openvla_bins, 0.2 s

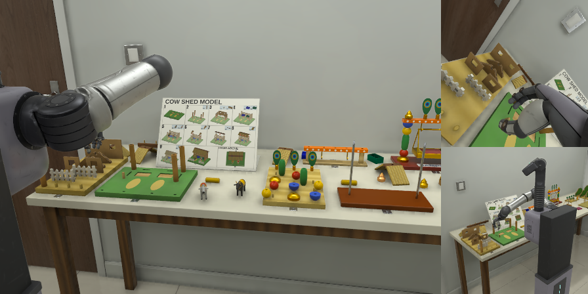R -425 2 1194, 1 94 33, 20 -33 92, 31, tips 13 17 104, 20 61 105, 5 61 105, -8 34 55. Base. Camera 1296, -3 -95 -32

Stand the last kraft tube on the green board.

92 129 127 126 128 127 100 128 128 128 128 128 128 128 128 128 128 128 128 128 128 128
